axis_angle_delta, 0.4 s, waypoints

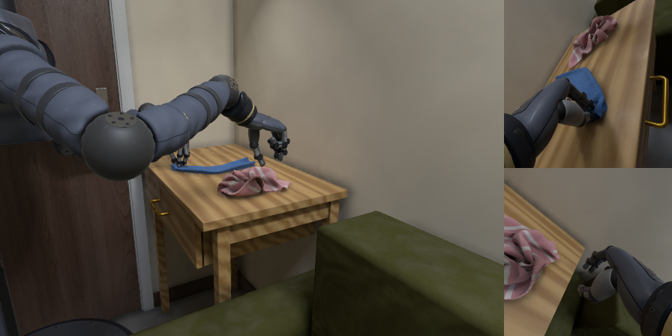R 609 -237 933, 21 3 -98, 97 14 21, 35, tips 15 22 124, 24 72 125, 6 71 125, -10 40 66, -21 39 60. L 475 218 817, 9 -9 -99, -71 69 -12, 0, tips 14 -35 125, 24 -48 125, 5 -48 126, -10 -40 64, -21 -39 57. Base. Camera 218 -963 1144, 41 87 -28, 91 -42 0

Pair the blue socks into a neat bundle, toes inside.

right position: 0.1 0.0 0.0; gripper: 3.5; thumb: 0.0 0.0 0.0; index: 0.0 -0.1 0.0; middle: 0.0 -0.1 0.0; ring: 0.0 0.0 -0.1; little: 0.0 0.0 0.0
left position: 0.8 -0.5 1.7; rotation: 0.58 0.69 0.43 2.3; gripper: 0.1; thumb: 0.5 -3.5 -1.7; index: -0.6 1.6 -0.8; middle: -0.1 1.6 -1.0; ring: 0.0 0.0 -0.5; little: 0.0 0.0 -0.3
base: 0.0 0.0 0.0
